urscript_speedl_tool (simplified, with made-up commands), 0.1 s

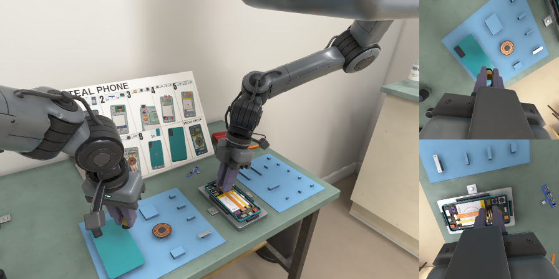R 58 480 635, -21 97 -15, -57 0 82, 17. L -155 420 437, 5 97 25, 98 0 -18, 14. Base. Camera 521, 2 47 88, 100 -4 0

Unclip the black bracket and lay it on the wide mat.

right: speedl(in_tool([-0.007, -0.004, 0.036, 0.00, 0.00, 0.00]), a=5)
right: rq_move(209)
left: speedl(in_tool([0.000, 0.000, 0.000, 0.00, 0.00, 0.00]), a=5)
left: rq_move(255)
set_base([0.000, 0.000, 0.00])
